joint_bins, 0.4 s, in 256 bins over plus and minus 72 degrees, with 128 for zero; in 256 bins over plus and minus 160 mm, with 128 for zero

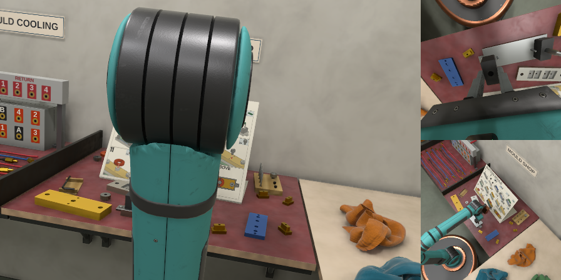R joints -25 -22 122 0 79 5, 398 156 128, 0 0 -100, -33 94 0, 29. Base. Camera -396 -253 444, 87 42 -24, 46 -88 11

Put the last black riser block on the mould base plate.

128 129 133 128 122 128 46 128 128 128
